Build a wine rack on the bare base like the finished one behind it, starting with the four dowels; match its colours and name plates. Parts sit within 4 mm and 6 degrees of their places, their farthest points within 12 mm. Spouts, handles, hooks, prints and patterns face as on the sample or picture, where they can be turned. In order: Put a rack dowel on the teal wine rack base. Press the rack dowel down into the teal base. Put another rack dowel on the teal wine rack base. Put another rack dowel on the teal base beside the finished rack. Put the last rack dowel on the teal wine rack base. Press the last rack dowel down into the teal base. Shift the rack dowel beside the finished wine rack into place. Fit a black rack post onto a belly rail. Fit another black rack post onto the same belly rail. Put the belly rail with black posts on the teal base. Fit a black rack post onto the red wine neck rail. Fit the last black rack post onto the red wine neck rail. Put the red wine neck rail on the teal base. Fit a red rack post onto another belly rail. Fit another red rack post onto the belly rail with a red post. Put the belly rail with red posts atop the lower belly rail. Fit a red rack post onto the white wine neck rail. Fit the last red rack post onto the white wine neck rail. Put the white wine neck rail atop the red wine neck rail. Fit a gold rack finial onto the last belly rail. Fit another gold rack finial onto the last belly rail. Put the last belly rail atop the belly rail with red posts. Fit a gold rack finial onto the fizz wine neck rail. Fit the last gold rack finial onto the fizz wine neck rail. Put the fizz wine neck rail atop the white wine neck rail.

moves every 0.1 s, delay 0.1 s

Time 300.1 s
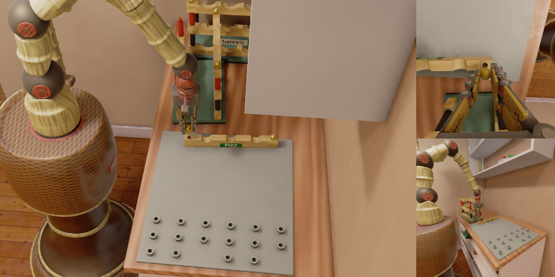C551 R482852554500600500400500500020e422696548

R499503496500500499500
R499507493
R499507494500500499500
R500504497
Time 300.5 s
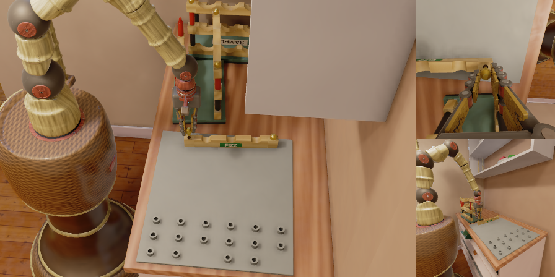C551 R482854553500600500400500499020e424697548

R499502499
R498502500
R498505500
R497508499
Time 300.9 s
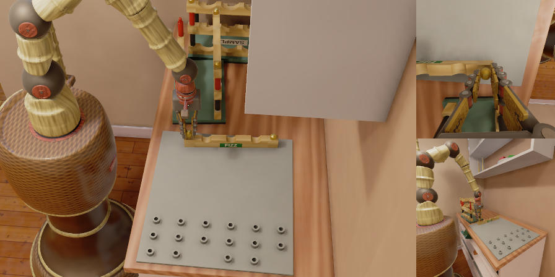C551 R482856552501600500400501500020e425698548

R498510499
R497511499
R496512499500500501500
R496511499
